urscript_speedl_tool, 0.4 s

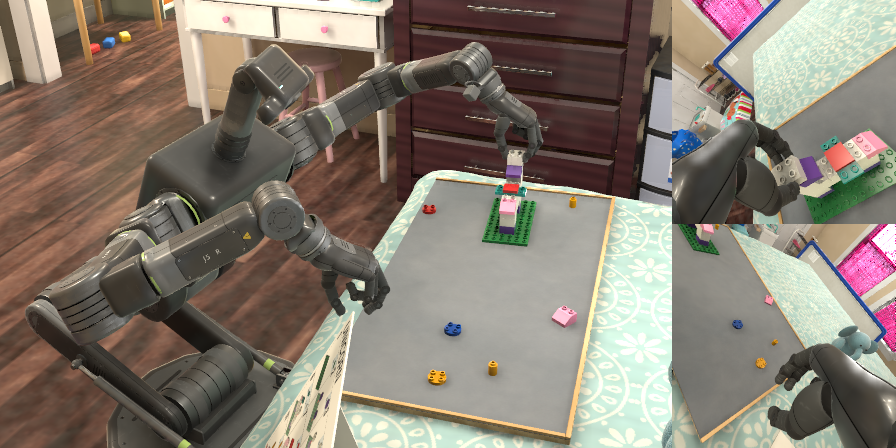R -14 807 1167, 2 100 -2, 98 -1 19, 28, tips 15 25 124, 24 68 126, 6 68 125, -10 40 66, -21 39 60. L 348 845 1770, 0 100 -1, -96 1 29, 25, tips 15 -26 124, 24 -67 125, 7 -66 125, -10 -43 56, -22 -42 51. Base. Camera 1000, -3 49 87, 100 5 0

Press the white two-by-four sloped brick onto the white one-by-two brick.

speedl(in_tool([0.000, -0.001, 0.000, 0.00, 0.00, 0.00]), a=5) # right
rq_move(181) # right
set_thumb([0.000, 0.000, 0.000]) # right
set_index([0.000, 0.000, 0.000]) # right
set_middle([0.000, 0.000, 0.000]) # right
set_ring([0.000, 0.000, 0.000]) # right
set_little([0.000, 0.000, 0.000]) # right
speedl(in_tool([0.002, 0.002, 0.025, 0.00, 0.00, 0.00]), a=5) # left
rq_move(227) # left
set_thumb([0.000, 0.000, 0.000]) # left
set_index([0.000, 0.000, 0.000]) # left
set_middle([0.000, 0.000, 0.000]) # left
set_ring([0.000, 0.000, 0.000]) # left
set_little([0.000, 0.000, 0.000]) # left
set_base([0.000, 0.000, 0.000])
